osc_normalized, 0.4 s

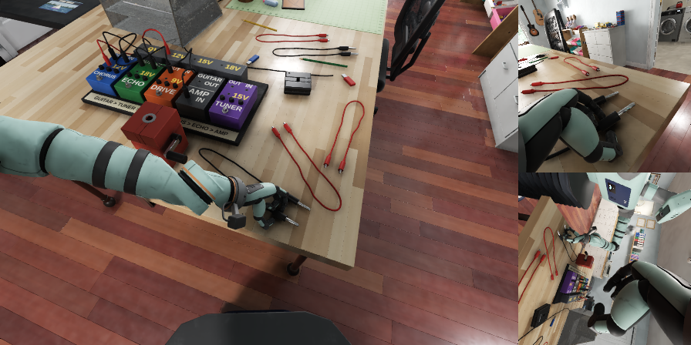R 499 -423 300, 68 44 -59, -46 88 13, 12, tips 14 22 90, 15 56 92, 6 36 63. L 380 -51 -2, -37 -42 -83, -75 66 0, 13, tips 15 -21 90, 14 -55 91, 5 -37 62. Base. Head -1 44. Camera 192 -3 473, 54 -2 -84, -2 -100 0

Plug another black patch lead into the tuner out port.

[0.000, 0.000, 0.000, 0.000, 0.000, 0.000, 0.69, 0.000, 0.000, 0.000, 0.000, 0.000, 0.000, 0.000, 0.000, 0.000, 0.006, -0.003, 0.003, 0.000, 0.000, 0.000, 1.00, 0.010, -0.099, -0.040, 0.017, 0.104, -0.052, 0.001, -0.003, -0.025, 0.000, 0.000, 0.000, 0.000, 0.000]
